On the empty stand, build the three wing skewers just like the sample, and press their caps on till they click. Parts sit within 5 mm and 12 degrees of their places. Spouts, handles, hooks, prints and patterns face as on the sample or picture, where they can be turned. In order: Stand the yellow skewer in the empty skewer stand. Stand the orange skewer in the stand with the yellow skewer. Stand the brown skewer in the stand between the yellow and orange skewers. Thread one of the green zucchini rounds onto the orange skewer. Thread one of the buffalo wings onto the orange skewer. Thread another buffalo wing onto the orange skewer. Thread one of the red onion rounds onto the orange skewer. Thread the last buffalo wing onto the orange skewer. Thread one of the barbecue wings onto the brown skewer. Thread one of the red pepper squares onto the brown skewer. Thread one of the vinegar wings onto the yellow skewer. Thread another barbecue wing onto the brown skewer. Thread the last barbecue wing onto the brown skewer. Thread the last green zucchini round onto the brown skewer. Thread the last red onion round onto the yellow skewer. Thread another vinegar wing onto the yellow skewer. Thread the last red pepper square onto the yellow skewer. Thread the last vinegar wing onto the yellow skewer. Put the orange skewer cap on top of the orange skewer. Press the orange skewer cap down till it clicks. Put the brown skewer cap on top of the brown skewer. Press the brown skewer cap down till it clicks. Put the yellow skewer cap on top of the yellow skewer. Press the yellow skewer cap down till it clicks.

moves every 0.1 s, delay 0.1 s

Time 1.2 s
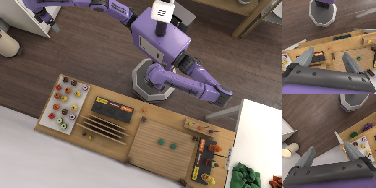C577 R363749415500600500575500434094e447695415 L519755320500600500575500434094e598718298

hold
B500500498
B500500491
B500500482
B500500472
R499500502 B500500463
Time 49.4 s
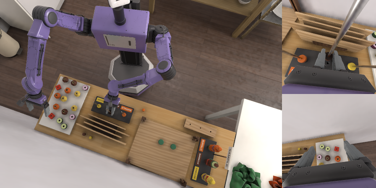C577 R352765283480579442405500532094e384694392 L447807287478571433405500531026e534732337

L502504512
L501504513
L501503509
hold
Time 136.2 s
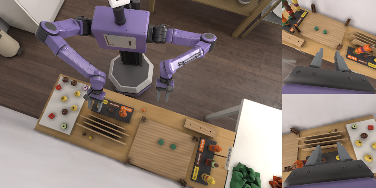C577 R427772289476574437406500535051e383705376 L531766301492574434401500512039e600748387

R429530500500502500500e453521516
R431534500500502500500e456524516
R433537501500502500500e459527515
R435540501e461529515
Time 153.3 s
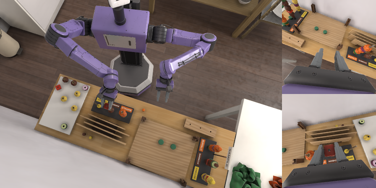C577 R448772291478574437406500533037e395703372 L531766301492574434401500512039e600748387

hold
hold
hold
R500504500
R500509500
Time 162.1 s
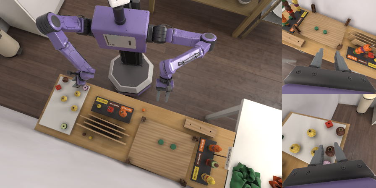C577 R384805338435574486479500598035e388697383 L531766301492574434401500512039e600748387

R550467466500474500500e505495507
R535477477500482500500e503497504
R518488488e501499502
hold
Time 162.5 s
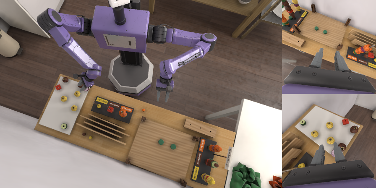C577 R399795328440574470455500589031e390695386 L531766301492574434401500512039e600748387

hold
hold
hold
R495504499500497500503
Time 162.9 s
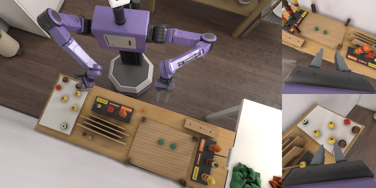C577 R400795327441574469454500589031e390695386 L531766301492574434401500512039e600748387

R489508497500493500507
R484511495500487500500
R482513493500481500504
R483513493500477500500
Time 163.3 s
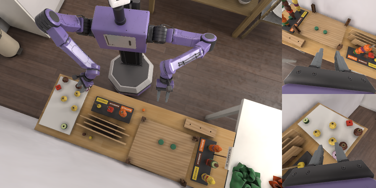C577 R396797326444574464446500584042e386696386 L531766301492574434401500512039e600748387

R484514493500475500505e456516512
R486513494500474500500e453519515
R486513494500475500503
R487513494499476500500
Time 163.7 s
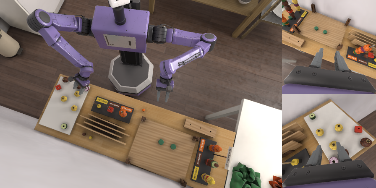C577 R391801324455575451426499567050e374700390 L531766301492574434401500512039e600748387

R487514495499478499500
R486519496499484500500
R483522496
R487519497e486516497
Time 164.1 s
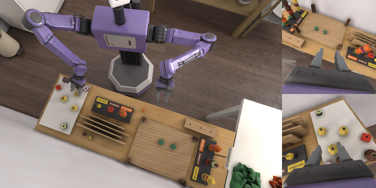C577 R387806322468574441413500548050e360707395 L531766301492574434401500512039e600748387

R492511498
hold
hold
hold
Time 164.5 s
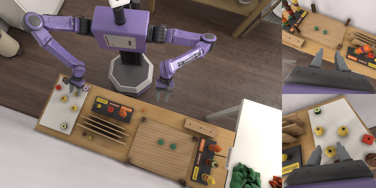C577 R384810322468574441412500547050e357711395 L531766301492574434401500512039e600748387

hold
hold
hold
R500509499
R500518499
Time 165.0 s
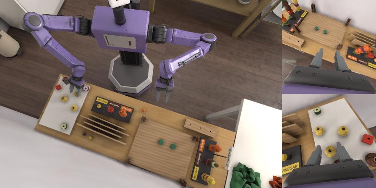C577 R384810322468574441412500547050e357711395 L531766301492574434401500512039e600748387

R500525499
R500526500
R500518500
R500510501
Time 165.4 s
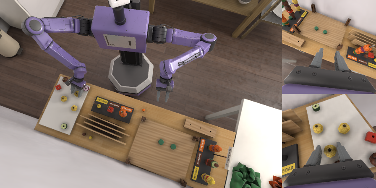C577 R384816321468574441412500547050e357714389 L531766301492574434401500512039e600748387

hold
R500501501500500499497
R500500500
hold
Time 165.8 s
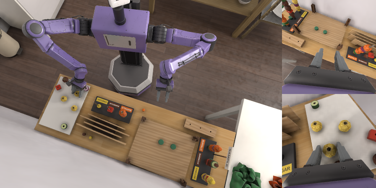C577 R384819322468574441412500547049e357716388 L531766301492574434401500512039e600748387

R500500500500500500497
R500500500
R500500500500500500497
hold
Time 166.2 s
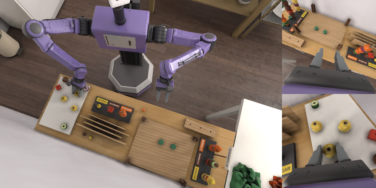C577 R384819322469574441412501547044e357716388 L531766301492574434401500512039e600748387

hold
R500500500500500500497
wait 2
R501486499500500500496e501492509
R504471498e504483517
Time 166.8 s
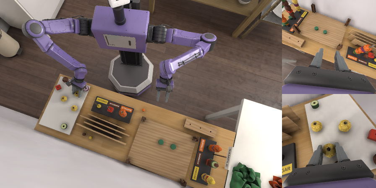C577 R384819321469574441412501547041e357716388 L531766301492574434401500512039e600748387

R514454492500498500500e511474522
R525446487500497501500e519470518
R535442481500495501500e525469513
R540442478500494500500e528473509
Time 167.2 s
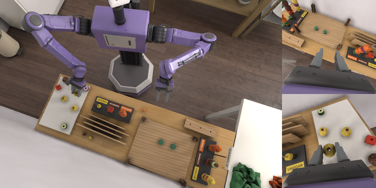C577 R389806319470574440411500546041e359709393 L531766301492574434401500512039e600748387

R543443476500494500500e526475507
R544444476500494499500e518485503
R544443476500494500500e510494498
R544444476500494500500e503501491
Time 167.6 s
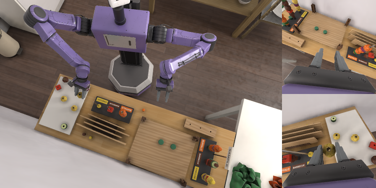C577 R402787312473574439408500540041e367701396 L531766301492574434401500512039e600748387

R546450475500494500500e510500484
R549459473500494499500e521496479
R547477475e529494475
R541493478
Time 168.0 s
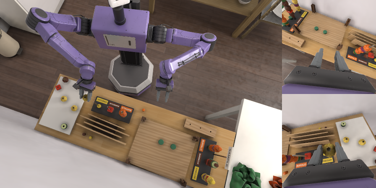C577 R417772303477574437406500534041e371700392 L531766301492574434401500512039e600748387

R527503486500499500506
hold
hold
R500501500
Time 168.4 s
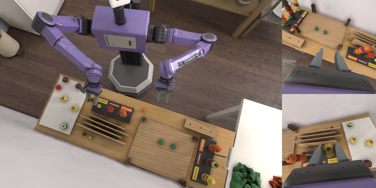C577 R426772299478575437406500533040e379699385 L531766301492574434401500512039e600748387

hold
hold
hold
R500505500
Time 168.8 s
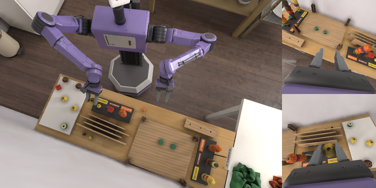C577 R426772299478575437406500533040e379699385 L531766301492574434401500512039e600748387

R499511501
R499516501
R500518501
R500513500
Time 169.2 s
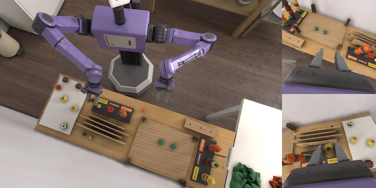C577 R426775299478575437406500533040e380699384 L531766301492574434401500512039e600748387

hold
hold
hold
hold
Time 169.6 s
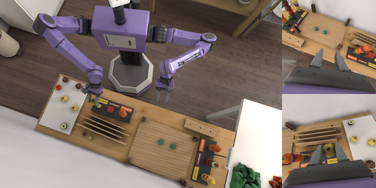C577 R426777299478574437406500533040e381700383 L531766301492574434401500512039e600748387

R500512500500500500505
R500523500
R500539501e505510483
R500549500e506514477
R500557501501500499505e508518473
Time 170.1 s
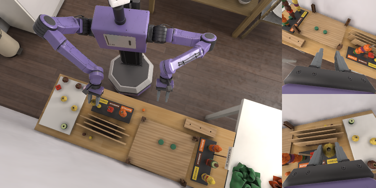C577 R426782299478574436406500533040e382701381 L531766301492574434401500512039e600748387

R499559500e510519471
R499558501e511521471
R500553501e510521473
R500543501e509519478
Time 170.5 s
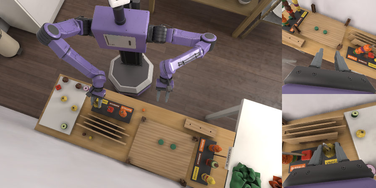C577 R426799299478574436406500533039e385706372 L531766301492574434401500512039e600748387

R500532501e506515484
R500519501
R500510501
hold
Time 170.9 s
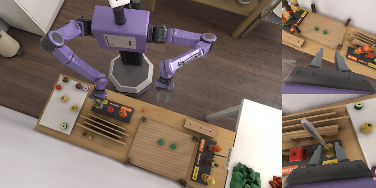C577 R426811299478574437406500533039e387711367 L531766301492574434401500512039e600748387

hold
hold
R500500499500500500500
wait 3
R500500500
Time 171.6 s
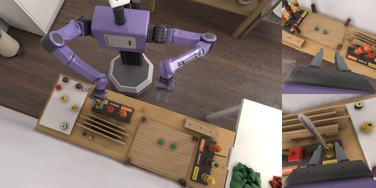C577 R426811299478574436406500533039e387711366 L531766301492574434401500512039e600748387

hold
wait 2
R500500500500500500511
hold
hold
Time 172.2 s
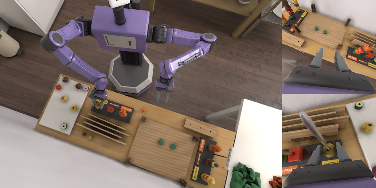C577 R426811299478574436406500533050e387711366 L531766301492574434401500512039e600748387

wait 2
R501494504501500500500
R503484509
R503469517
R502455525e488473534
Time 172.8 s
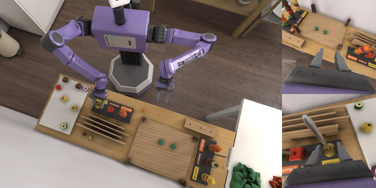C577 R426809300478574437406500533050e387710367 L531766301492574434401500512039e600748387

R494452531500505500500e488471539
R483459535500513500500e493473539
R468475536501525500500e504476532
R455491537501536500500e514480524
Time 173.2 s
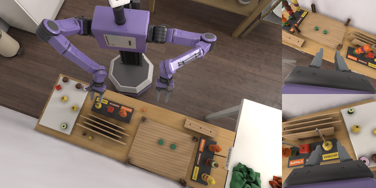C577 R425795308476574437407500537050e384701378 L531766301492574434401500512039e600748387

R445503539501544500500e520484516
R438511541500547501500e520488510
R435515543500548501500e517491506
R435517543500549501500e514495501
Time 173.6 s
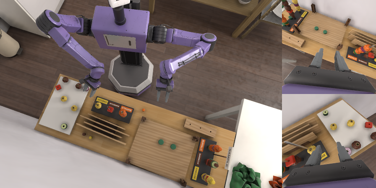C577 R409794320453575453430500571050e388696385 L531766301492574434401500512039e600748387

R442520541500544501500
R451525535500537501500
R463530527501525501500
R474534520
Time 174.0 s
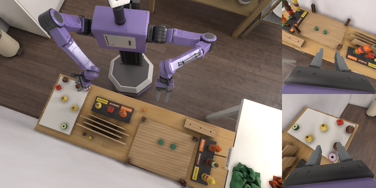C577 R391800333436574480471500596050e392695385 L531766301492574434401500512039e600748387

R484529512501506500500
R492519507500502500500
hold
hold
